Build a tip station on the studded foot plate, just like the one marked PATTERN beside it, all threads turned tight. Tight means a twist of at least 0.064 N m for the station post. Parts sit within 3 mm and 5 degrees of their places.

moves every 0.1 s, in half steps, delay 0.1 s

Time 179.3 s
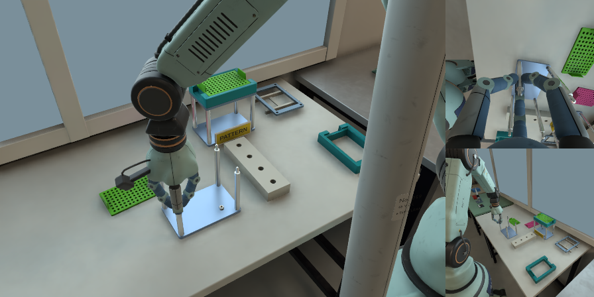C540 R476635371500600500492500600006t500489645i510506646m491505646e540515363

R498498498500620500500
R498498498500618502500
R500498498500620502500
R500498500500620502500
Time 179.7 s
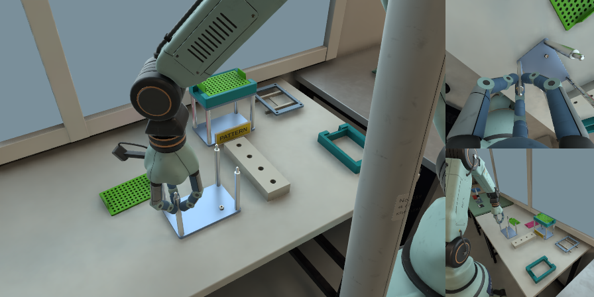C540 R476635371500600500572500569006t500489645i510506646m491505646e540515363

R498498500500612502500
R498498500500568502500
R500498500500524500500
hold
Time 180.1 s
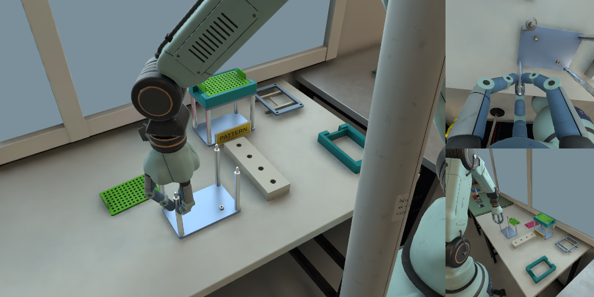C540 R476635371500600500599500512006t500489645i510506646m491505646e540515363

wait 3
R498496500
hold
Ri487494492m514491490
hold
hold
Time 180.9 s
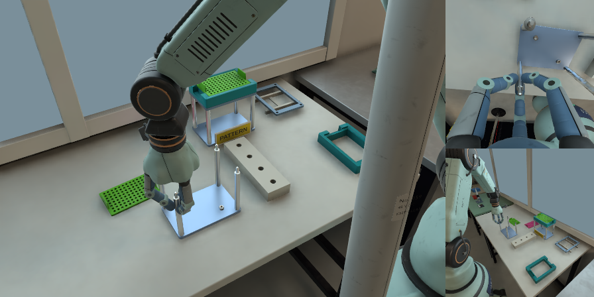C540 R476635371500600500599500512006t500489645i510506646m491505646e540515363

R500496500500498500500t500505498i493496497m507495496
R500496500500492500500t500499500i500499500m500500501
R500496500500474500500t500498500i502501500m498501500
R500498500500452500500t500496500i503502500m497502500
